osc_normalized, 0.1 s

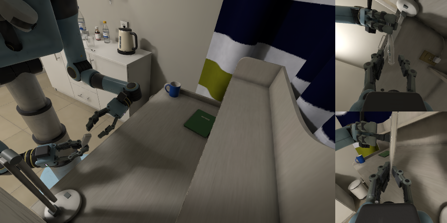R 336 -34 139, 66 75 -1, 72 -64 -26, 0. L 365 -1 215, -1 -97 -23, 91 8 -40, 38. Camera 719 -240 644, -28 72 -63, 89 44 12

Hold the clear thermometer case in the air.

[-0.005, -0.006, -0.007, -0.029, -0.005, 0.010, 1.00, -0.007, 0.037, 0.002, -0.010, -0.051, -0.048, 0.27]
